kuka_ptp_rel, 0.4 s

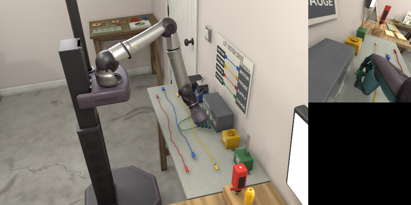R joints -14 73 -18 100 75 -25 33, 548 -133 33, 42 -2 -91, -3 -100 1, 5, tips 17 32 107, 18 60 109, 6 45 63, -11 43 55, -23 42 50. Torso joints 828. Base. Camera 83 -1287 1044, 12 82 -56, 98 -19 -7

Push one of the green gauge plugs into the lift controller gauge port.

PTP_REL {A1 1.17, A2 -0.14, A3 0.43, A4 -0.02, A5 -7.19, A6 -0.48, A7 4.67}
GRIP(0.0)
